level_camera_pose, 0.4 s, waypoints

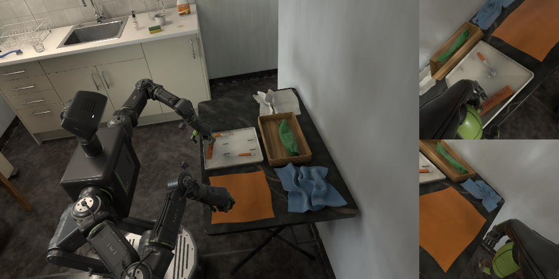R -92 890 624, 0 100 -1, 98 0 20, 28, tips 15 25 125, 24 68 126, 6 68 125, -10 40 66, -21 39 59. L -178 978 1070, -21 98 0, -97 -21 13, 35, tips 15 -12 112, 15 -81 113, 6 -43 74, -10 -40 66, -21 -39 60. Base. Camera 1029, -10 66 74, 99 15 0
R477722406500600499598500520028t500500500i500500500m500500500r500500500l500500500 L455744517479598500403479513035t500500500i500500500m500500500r500500500l500500500 B500500500

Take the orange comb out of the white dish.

R477722406500600500598500520028l501500500 L455754517479598500403479513035i500499500
